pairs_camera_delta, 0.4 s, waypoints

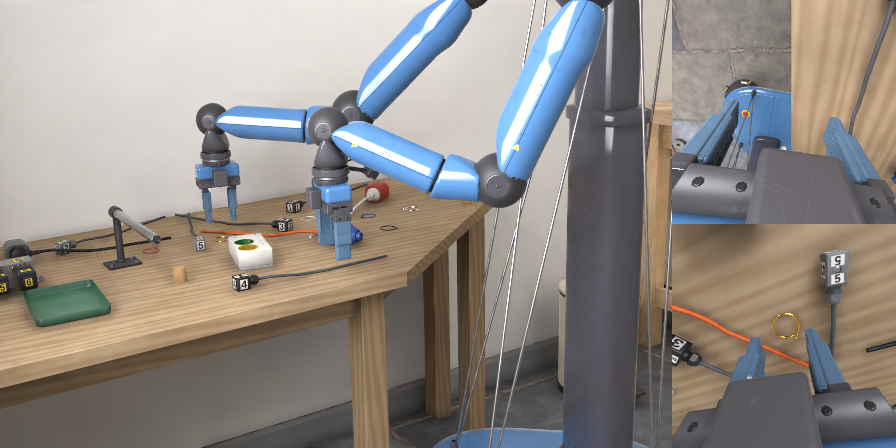R -267 -19 2057, 5 96 26, -95 12 -28, 46. L -3 40 1669, 5 96 27, -31 -24 92, 94. Base. Camera 573, -5 -96 -27

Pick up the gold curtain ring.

R: position x=-2 y=+46 z=+14 rotation rx=-0.1 ry=+0.4 rz=+0.4 grip=+4 | L: position x=+0 y=+0 z=+0 | base forward=+0 left=+0 turn_left=+0.0
